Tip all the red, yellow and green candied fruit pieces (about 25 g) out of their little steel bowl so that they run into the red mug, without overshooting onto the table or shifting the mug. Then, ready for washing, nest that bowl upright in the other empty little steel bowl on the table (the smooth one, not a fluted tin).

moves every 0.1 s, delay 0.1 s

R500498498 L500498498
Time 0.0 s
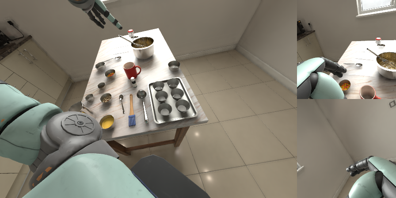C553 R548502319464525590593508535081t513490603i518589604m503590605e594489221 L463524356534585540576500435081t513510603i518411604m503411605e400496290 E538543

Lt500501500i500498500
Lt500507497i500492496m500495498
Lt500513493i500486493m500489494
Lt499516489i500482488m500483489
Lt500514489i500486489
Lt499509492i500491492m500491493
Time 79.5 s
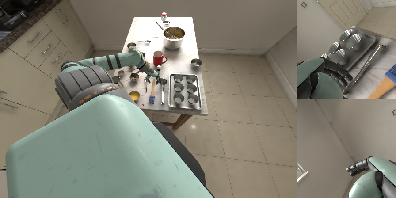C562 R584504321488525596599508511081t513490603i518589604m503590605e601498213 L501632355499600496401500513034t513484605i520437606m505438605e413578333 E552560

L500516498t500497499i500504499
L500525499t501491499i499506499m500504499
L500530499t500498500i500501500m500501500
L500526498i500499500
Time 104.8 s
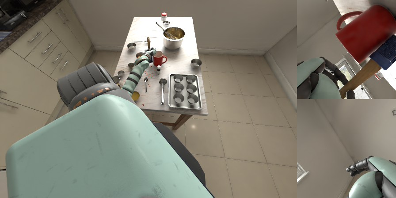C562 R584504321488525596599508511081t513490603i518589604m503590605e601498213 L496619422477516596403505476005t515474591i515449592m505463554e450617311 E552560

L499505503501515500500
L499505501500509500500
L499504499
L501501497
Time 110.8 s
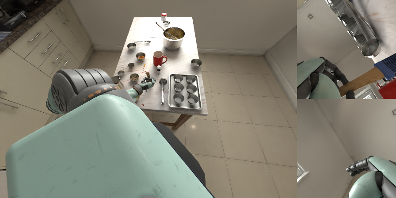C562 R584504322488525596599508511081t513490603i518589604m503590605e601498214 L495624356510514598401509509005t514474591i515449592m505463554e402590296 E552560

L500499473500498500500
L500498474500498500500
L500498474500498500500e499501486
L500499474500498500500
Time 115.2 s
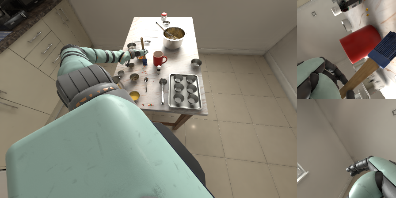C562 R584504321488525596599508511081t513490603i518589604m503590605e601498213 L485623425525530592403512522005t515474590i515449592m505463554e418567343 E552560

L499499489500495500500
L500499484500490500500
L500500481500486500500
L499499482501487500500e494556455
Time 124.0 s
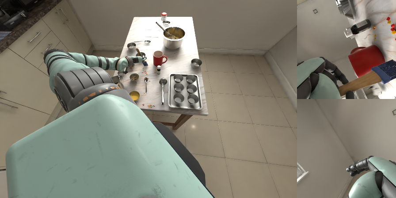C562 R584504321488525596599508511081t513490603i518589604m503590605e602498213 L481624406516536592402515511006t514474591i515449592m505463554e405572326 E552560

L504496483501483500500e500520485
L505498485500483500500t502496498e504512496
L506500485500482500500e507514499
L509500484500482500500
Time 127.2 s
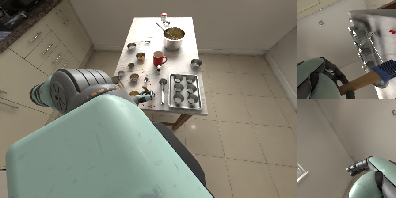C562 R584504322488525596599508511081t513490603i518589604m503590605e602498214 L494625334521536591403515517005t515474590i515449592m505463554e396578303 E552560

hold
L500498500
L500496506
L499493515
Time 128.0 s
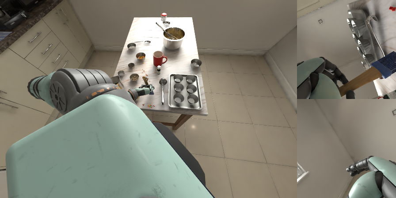C562 R584504322488525596599508511081t513490603i518589604m503590605e602498214 L493622346521537591402514517005t515474590i515449592m505463554e396573310 E552560

L493492547500493503500
L493493547500493503500
L493493548500493503500
L493494548500493504500e510488523
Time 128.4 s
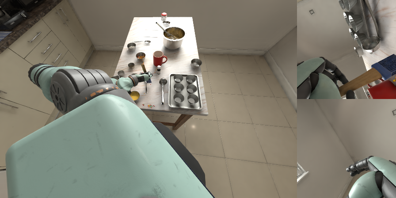C562 R584504322488525596599508511081t513490603i518589604m503590605e601498213 L490619367511538592401510508005t515474590i515449592m505463554e399567319 E552560

L492495547500493504500e512489523
L492496547500493503500e511491520
L493497548500493504500e514493521
L493497548500492504500e517495522
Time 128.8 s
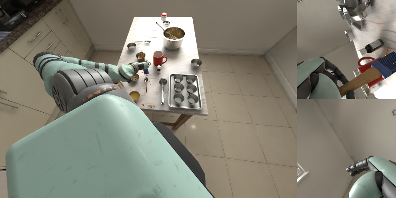C562 R584504322488525596599508511081t513490603i518589604m503590605e601498213 L487618389500538592400505498005t515474590i515449592m505463554e403563329 E552560

L493499548500491505500e518496522
L493501546500490505500e520501521
L494505539500491505500e518504517
L496509529499493504500
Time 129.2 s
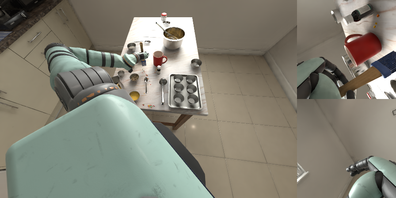C562 R584504321488525596599508511081t513490603i518589604m503590605e601498213 L483618411485538591401498485005t515474590i515449592m505463554e411562338 E552560

L498510516499495502500
L499510506500498501500
L499507500
L499504498
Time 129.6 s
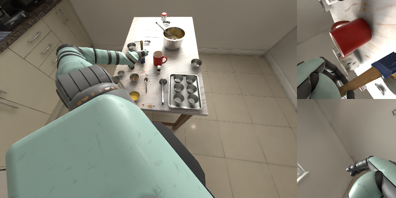C562 R584504321488525596599508511081t513490603i518589604m503590605e601498213 L482623420477538590403495478005t515474590i515449592m505463554e416567341 E552560

L500501496500501500500
L502500492500502500500
L502499488500504500500
L502499484500506500500
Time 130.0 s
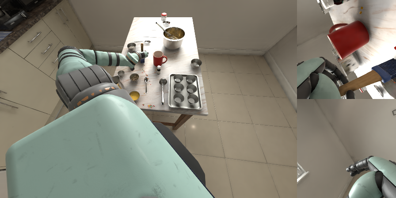C562 R584504321488525596599508511081t513490603i518589604m503590605e601498213 L482625418479537590402494480005t514474590i515449592m505463554e415567340 E552560

L502498478500507500500
L501498474500507500500
L499498472500505500500
L499498472
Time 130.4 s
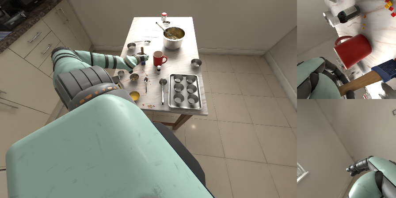C562 R584504321488525596599508511081t513490603i518589604m503590605e601498213 L483625408489538592401494490006t515474590i515449592m505463554e410565336 E552560

L500498472500498500500e494501493
L502499473500494500500e497508493
L506499476501488500500e502519494
L508498480501483500500
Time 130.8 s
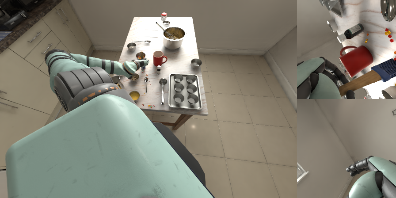C562 R584504321488525596599508511081t513490603i518589604m503590605e602498213 L484625398485538591401494487006t515474590i515449592m505463554e408566333 E552560

L511498482500482500500
L513499483500482500500
L516499482500485500500
L519498479500489500500
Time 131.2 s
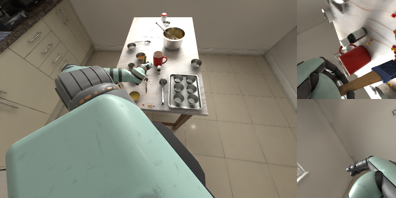C562 R584504322488525596599508511081t513490603i518589604m503590605e602498213 L488625389460538583409495458005t515474590i515449592m505463554e417588328 E552560

L518498477500497500500e516523493
L515498476500506500500
L511498476500513500500
L507498476501517500500
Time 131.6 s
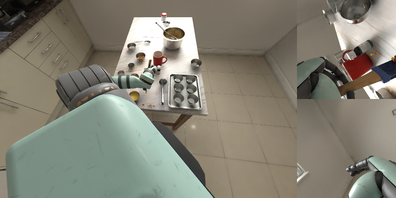C562 R584504322488525596599508511081t513490603i518589604m503590605e601498213 L495625379460538584409494459006t515474590i515449592m505463554e419592326 E552560

L503499474501518500500
L500499472500518500500
L497499472499517500500
L496499472500516500500e485473504
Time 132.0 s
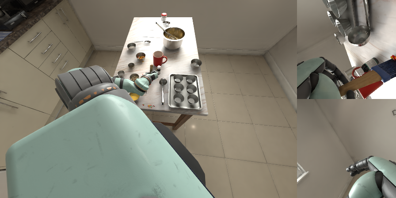C562 R584504322488525596599508511081t513490603i518589604m503590605e601498213 L498625368484537591401495484005t515474590i515449592m505463554e411582327 E552560

L497499471500513500500
L498499471500509500500i501505497
L499499472500506500500
L499499472500504500500
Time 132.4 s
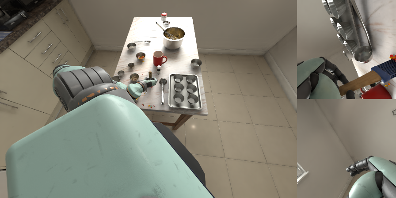C562 R584504322488525596599508511081t513490603i518589604m503590605e601498213 L497625355499537593400495501005t515474590i515449591m505463554e407577325 E552560

L499498471500502500500
L499498471500502500500
L499499472500502500500e497507489
L498499472e498507489
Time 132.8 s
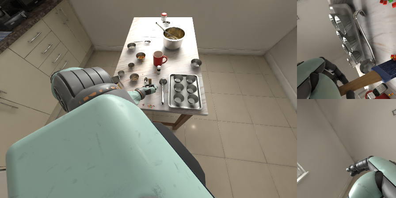C562 R584504322488525596599508511081t513490603i518589604m503590605e601498214 L497625345502537593400495505006t515474590i515450591m505463554e405580321 E552560

L498499474500501500500e496509484
L498499477e492511471
L498499483e491510465
L499498490e493506470
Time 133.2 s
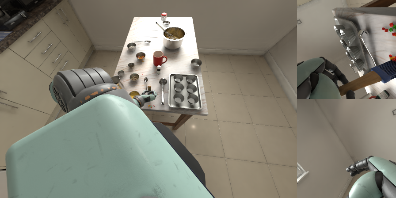C562 R584504322488526596599508511081t513490603i518589604m503590605e601498214 L496625333504537593400495506006t515474591i515450591m505463553e403584312 E552560

Le496503484
hold
hold
hold
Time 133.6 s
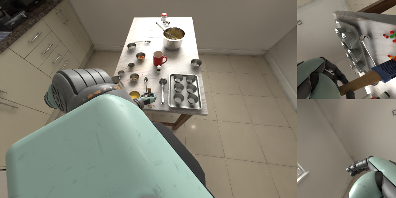C562 R584504322488525596599508511081t513490603i518589604m503590605e602498214 L496625331504537593400495507006t515474591i515450591m505463554e401586304 E552560

hold
hold
hold
hold
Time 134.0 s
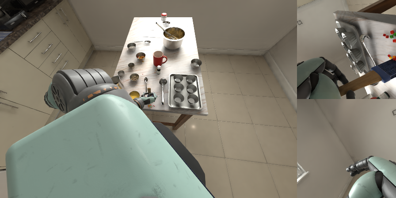C562 R584504322488525596599508511081t513490603i518589604m503590605e601498214 L496625331504537593400495507006t515474591i515450591m505463554e401586304 E552560

L500499499
L500499500e498502489
L501496507e495508453
L499493517e499513427
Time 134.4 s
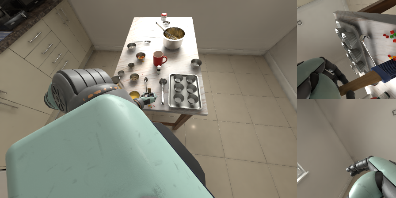C562 R584504322488525596599508511081t513490603i518589604m503590605e601498214 L496625332504538593400495507006t515474590i515450591m505463554e400588295 E552560

L495490530501501500500e501506462
L494489541e498496515
L495491548500503500500e495487541
L495492552500504500500e495481545
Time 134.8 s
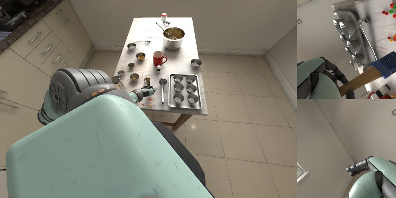C562 R584504322488525596599508511081t513490603i518589604m503590605e601498214 L495621347506537593401494508006t515474590i515450591m505463554e399587295 E552560

L494492552500504500500e498479542
L494493550500503500500e499478538
L494493549501503500500e501479535
L494493549501503500500
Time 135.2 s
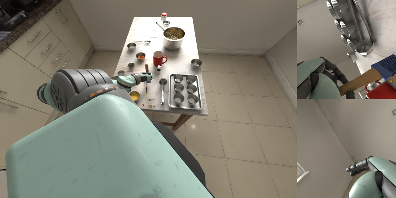C562 R584504322488526596599508511081t513490603i518589604m503590605e602498213 L493620367511538592401495514006t515474590i515450591m505463554e399580308 E552560

L494494550500504500500
L494495550500504500500
L493497550500504500500
L493497550500504500500
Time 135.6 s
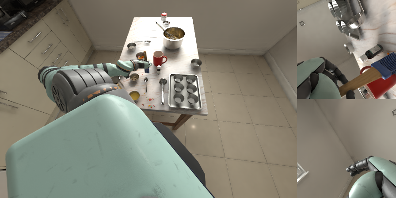C562 R584504322488525596599508511081t513490603i518589604m503590605e601498214 L490618391516538591402495520006t515474590i515450591m505463554e402572322 E552560

L494498549501504500500i501504499
L494501547501505500500
L494505541500505501500
L495509532500504501500
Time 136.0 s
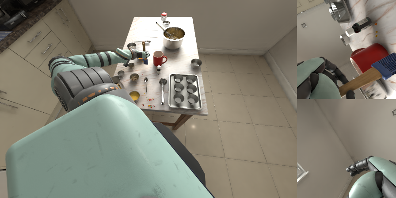C562 R584504321488525596599508511081t513490603i518589604m503590605e601498213 L488618416524537590404495528006t515474591i516450591m505463554e411571334 E552560

L497510519500502500500
L499510507
L500507500
L500503497
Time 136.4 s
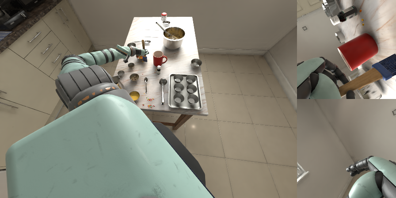C562 R584504321488525596599508511081t513490603i518589604m503590605e601498213 L487624423527537589405495531006t515474591i516450592m505463554e416575337 E552560

L497501496
L494500495
L491500492
L489500488500499500500
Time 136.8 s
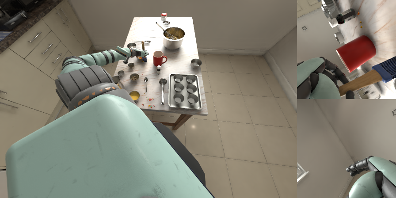C562 R584504321488525596599508511081t513490603i518589604m503590605e601498213 L486624423527537589405495531005t514474590i516450592m505463554e415576336 E552560

L489499483500497500500
L490499478500496500500
L493498475500494500500
L496498473501492500500
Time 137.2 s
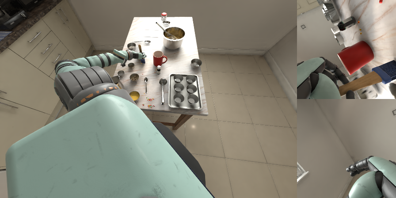C562 R584504321488525596599508511081t513490603i518589604m503590605e602498213 L481625416523538590404495527006t514474591i515450592m505463554e409575330 E552560

L499498472501490500500
L500499472500487500500
L501498474500484500500
L502498477500483500500
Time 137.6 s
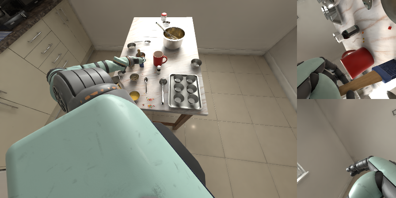C562 R584504321488525596599508511081t513490603i518589604m503590605e602498213 L480625404509538592401494511006t515474591i516450592m505463554e404578321 E552560

L503498480500483500500
L504498482501482500500
L506499485501482500500
L507498488500482500500
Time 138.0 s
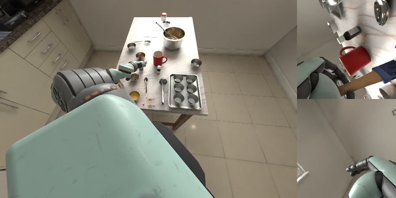C562 R584504322488525596599508511081t513490603i518589604m503590605e602498213 L480625395484537591401494485006t515474591i516450592m505463554e405587313 E552560

L508498491500482500500
L509499492500482500500e530532492
L509498493500482500500e534531492
L509498493500482500500
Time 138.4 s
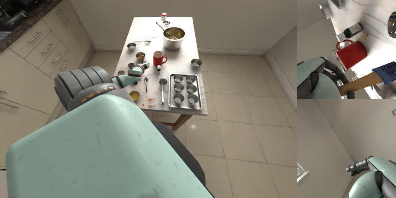C562 R584504322488525596599508511081t513490603i518589604m503590605e601498214 L483625391460538583409495458006t515474591i516450592m505463554e416601309 E552560

L510498493501482500500
L512498493501482500500
L515499492500483500500
L519498491500485501500
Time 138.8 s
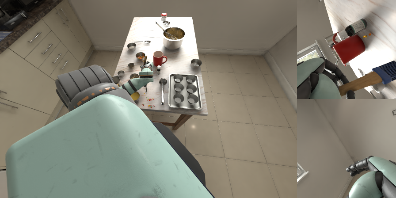C562 R584504322488525596599508511081t513490603i518589604m503590605e601498214 L487625388437538567426495433006t515474591i516450592m505463554e440616303 E552560

L521498492500490501500
L520498495500494500500
L513498497
L507498498500499500500
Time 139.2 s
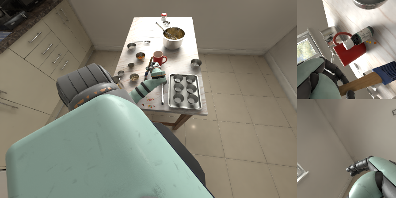C562 R584504322488525596599508511081t513490603i518589604m503590605e601498213 L495625385428538558436494424006t515474591i516450592m505463554e453620302 E552560

L503499499
hold
hold
hold
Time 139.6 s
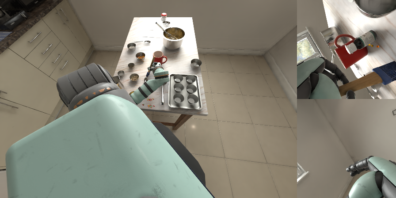C562 R584504322488525596599508511081t513490603i518589604m503590605e601498214 L497625385427538558436494423006t515474591i516450592m505463554e454620302 E552560

hold
L498499498502499499500
L498499495503497499500
L499499493504496499500
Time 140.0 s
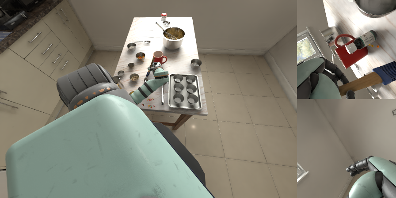C562 R584504322488525596599508511081t513490603i518589604m503590605e601498214 L496625384427537557437496422006t515474591i516450592m505463554e454620301 E552560

L500499493504496499500
L505499492502496499500e506501500
L509499492501498500500e507500504
L509499493501501500500e504500502
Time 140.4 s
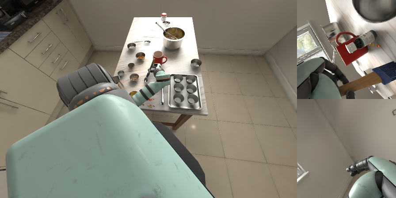C562 R584504322488525596599508511081t513490603i518589604m503590605e601498214 L498625381424536555442500419006t515474591i516450592m505463554e457621301 E552560

L508499493500503500500
L506499494500503500500
L502498497500502500500
L496494503
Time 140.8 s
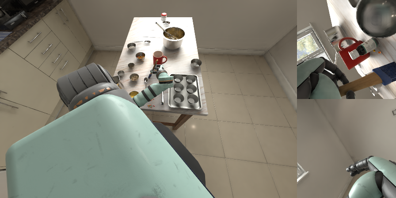C562 R584504322488525596599508511081t513490603i518589604m503590605e601498213 L501625379426535557439500421006t514474591i516450592m505463554e456621300 E552560

L491491509500501500500t502496499i500503498m500500501
L486489519500505500500
L484486527500511500500
L484486534500515499500
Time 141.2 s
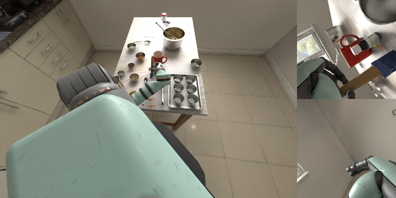C562 R584504322488525596599508511081t513490603i518589604m503590605e601498214 L498622384428535560436500423006t516474591i515450592m505463554e452619303 E552560

L485489538500517499500t500496498i501504498e457476533
L485491540500519500500
L486494540500519500500
L486498539500517500500
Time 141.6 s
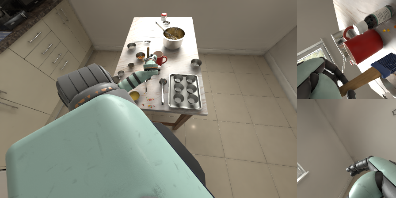C562 R584504322488525596599508511081t513490603i518589604m503590605e601498213 L491618403448535578417500445005t516474590i515449591m505463555e431606320 E552560

L486500536500515500500
L488500528500510499500
L491501520
L494501512
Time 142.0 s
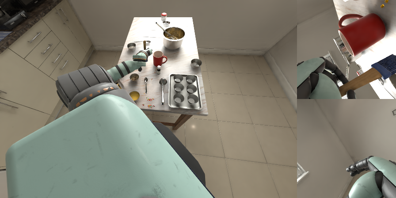C562 R584504322488525596599508511081t513490603i518589604m503590605e601498213 L487619417462535586409500460005t516474590i515449591m505463555e424597326 E552560

L496500505
L498499501
hold
hold
